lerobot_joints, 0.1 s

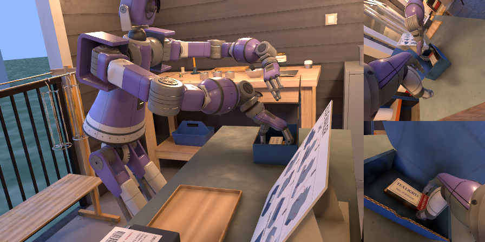R joints 93 27 -90 89 38 -65 70, 584 -44 36, 0 -1 -100, 100 7 0, 48, tips 15 12 124, 21 74 126, 4 74 125, -12 73 122. L joints 97 61 -80 90 120 -50 -79, 553 209 151, 38 -13 -92, -4 99 -15, 37, tips 15 -11 124, 15 -83 126, 7 -43 74, -10 -41 66. Torso joints 468. Base. Camera 763 -1093 468, -43 86 -28, 90 41 -11
{"right_j1.pos": 92.7, "right_j2.pos": 26.7, "right_j3.pos": -89.8, "right_j4.pos": 89.0, "right_j5.pos": 38.0, "right_j6.pos": -65.3, "right_j7.pos": 69.6, "right_grip.pos": 50, "right_thumb_x.pos": 14.5, "right_thumb_y.pos": 11.6, "right_thumb_z.pos": 124.1, "right_index_x.pos": 21.4, "right_index_y.pos": 74.3, "right_index_z.pos": 125.7, "right_middle_x.pos": 3.8, "right_middle_y.pos": 74.3, "right_middle_z.pos": 125.3, "right_ring_x.pos": -12.2, "right_ring_y.pos": 73.0, "right_ring_z.pos": 121.9, "left_j1.pos": 96.9, "left_j2.pos": 61.0, "left_j3.pos": -79.8, "left_j4.pos": 90.3, "left_j5.pos": 119.5, "left_j6.pos": -49.7, "left_j7.pos": -79.4, "left_grip.pos": 39, "left_thumb_x.pos": 15.4, "left_thumb_y.pos": -11.0, "left_thumb_z.pos": 124.2, "left_index_x.pos": 15.1, "left_index_y.pos": -82.6, "left_index_z.pos": 125.5, "left_middle_x.pos": 6.5, "left_middle_y.pos": -43.5, "left_middle_z.pos": 74.1, "left_ring_x.pos": -9.8, "left_ring_y.pos": -40.5, "left_ring_z.pos": 66.2, "t1.pos": 467.6, "forward.pos": 0.0, "left.pos": 0.0, "turn_left.pos": 0.0}

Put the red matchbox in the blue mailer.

{"right_j1.pos": 92.6, "right_j2.pos": 26.6, "right_j3.pos": -89.9, "right_j4.pos": 88.8, "right_j5.pos": 37.9, "right_j6.pos": -65.1, "right_j7.pos": 69.7, "right_grip.pos": 49, "right_thumb_x.pos": 14.4, "right_thumb_y.pos": 10.5, "right_thumb_z.pos": 124.1, "right_index_x.pos": 21.3, "right_index_y.pos": 75.3, "right_index_z.pos": 125.7, "right_middle_x.pos": 3.8, "right_middle_y.pos": 75.3, "right_middle_z.pos": 125.2, "right_ring_x.pos": -12.2, "right_ring_y.pos": 74.0, "right_ring_z.pos": 121.9, "left_j1.pos": 96.9, "left_j2.pos": 61.0, "left_j3.pos": -79.7, "left_j4.pos": 90.2, "left_j5.pos": 119.6, "left_j6.pos": -49.7, "left_j7.pos": -79.4, "left_grip.pos": 39, "left_thumb_x.pos": 15.3, "left_thumb_y.pos": -10.8, "left_thumb_z.pos": 124.2, "left_index_x.pos": 15.0, "left_index_y.pos": -82.8, "left_index_z.pos": 125.5, "left_middle_x.pos": 6.5, "left_middle_y.pos": -43.5, "left_middle_z.pos": 74.2, "left_ring_x.pos": -9.8, "left_ring_y.pos": -40.5, "left_ring_z.pos": 66.3, "t1.pos": 467.5, "forward.pos": 0.0, "left.pos": 0.0, "turn_left.pos": 0.0}
